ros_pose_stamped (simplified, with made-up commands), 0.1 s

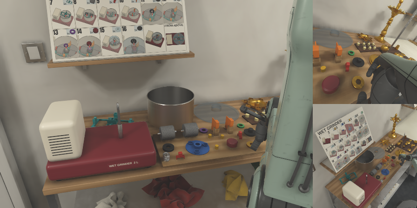R 153 -439 39, 23 -6 -97, -14 -99 3, 29, tips 22 23 129, 22 90 130, 8 53 90, -13 48 80. Base. Camera 115 381 562, 45 -78 -43, -87 -49 -3
pose: {position: {x: 0.1533, y: -0.4394, z: 0.0391}, orientation: {x: 0.990, y: -0.070, z: 0.117, w: 0.023}}
gripper: {position: 0.0290}
thumb: {thumb_x: 0.0217, thumb_y: 0.0230, thumb_z: 0.1287}
index: {index_x: 0.0219, index_y: 0.0897, index_z: 0.1301}
middle: {middle_x: 0.0078, middle_y: 0.0526, middle_z: 0.0898}
ring: {ring_x: -0.0131, ring_y: 0.0483, ring_z: 0.0796}
base: {forward: 0.0000, left: 0.0000, turn_left: 0.000}

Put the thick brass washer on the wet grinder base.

pose: {position: {x: 0.1633, y: -0.4502, z: 0.0331}, orientation: {x: 0.990, y: -0.070, z: 0.117, w: 0.023}}
gripper: {position: 0.0296}
thumb: {thumb_x: 0.0220, thumb_y: 0.0227, thumb_z: 0.1284}
index: {index_x: 0.0216, index_y: 0.0904, index_z: 0.1309}
middle: {middle_x: 0.0076, middle_y: 0.0522, middle_z: 0.0896}
ring: {ring_x: -0.0131, ring_y: 0.0483, ring_z: 0.0795}
base: {forward: -0.0002, left: 0.0000, turn_left: 0.000}
